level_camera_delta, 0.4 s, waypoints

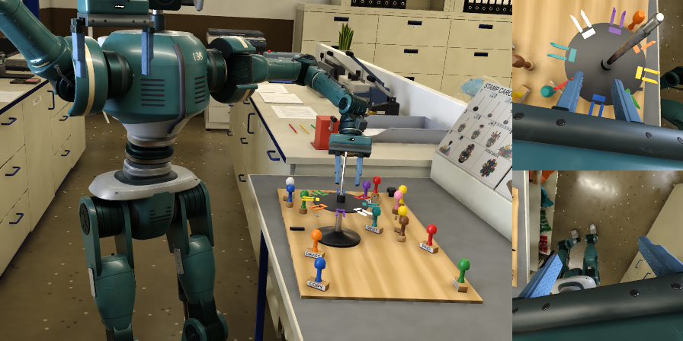R -240 141 1002, 0 100 0, -80 0 -60, 110. L 268 462 1429, -6 86 -51, -99 0 12, 41. Base. Camera 621, 2 30 95, 100 -5 0

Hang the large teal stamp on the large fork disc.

R500500500 L578506534521547493500 B500500500
